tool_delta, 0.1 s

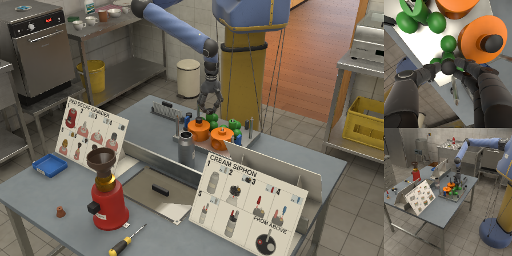R 90 1041 1818, -1 100 -1, -93 -1 -37, 26, tips 0 -26 176, 15 23 177, -15 23 178. Base. Camera 1192, 0 54 84, 100 1 0

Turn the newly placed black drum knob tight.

R500501500500499548484t500518493i500488496m500486495 B500500500
